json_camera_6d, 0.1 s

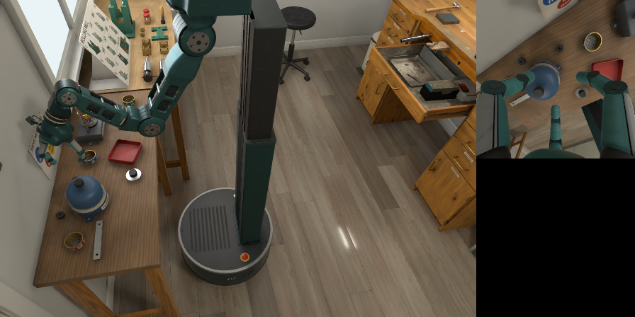R -566 -14 1088, -10 62 78, 77 -45 45, 77, tips 0 -47 153, 41 24 153, -40 23 152. Base. Camera 1048, 2 -64 -77
{"arm": {"position": [-0.566, -0.014, 1.088], "rotation": [-0.632, -0.646, 0.428, 0.768, -0.451, 0.454], "gripper": 0.077, "thumb": [0.000, -0.047, 0.153], "index": [0.041, 0.024, 0.153], "middle": [-0.040, 0.023, 0.152]}, "base": [0.000, 0.000, 0.000]}

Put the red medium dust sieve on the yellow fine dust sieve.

{"arm": {"position": [-0.557, 0.033, 1.066], "rotation": [-0.668, -0.617, 0.415, 0.738, -0.481, 0.474], "gripper": 0.078, "thumb": [0.000, -0.048, 0.153], "index": [0.042, 0.024, 0.153], "middle": [-0.041, 0.023, 0.152]}, "base": [0.000, 0.000, -0.001]}
